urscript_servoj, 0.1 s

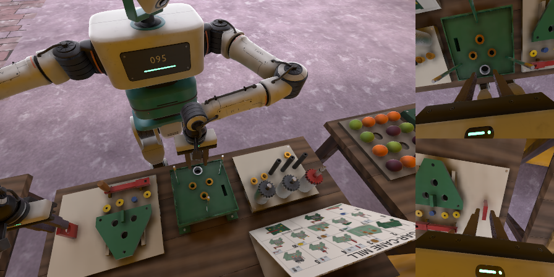R joints 83 79 -96 100 -94 77 -153, 408 -452 92, 0 0 -100, -10 -100 0, 30. L joints 89 23 -96 113 86 -85 85, 364 44 134, 1 0 -100, -11 -99 0, 49. Torso joints 389. Base. Camera 688 -46 760, -54 22 -81, 35 94 2
servoj([1.4479, 1.3772, -1.6798, 1.7430, -1.6326, 1.3461, -2.6679]) # right
rq_move(196) # right
servoj([1.5549, 0.3931, -1.6755, 1.9707, 1.5020, -1.4781, 1.4768]) # left
rq_move(158) # left
set_torso([0.389])
set_base([0.000, 0.000, 0.0000])

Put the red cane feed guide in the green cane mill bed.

servoj([1.4294, 1.3692, -1.6921, 1.7342, -1.6411, 1.3167, -2.6664]) # right
rq_move(255) # right
servoj([1.6520, 0.4029, -1.5906, 1.9746, 1.6360, -1.5591, 1.4650]) # left
set_torso([0.385])
set_base([0.000, 0.000, 0.0004])
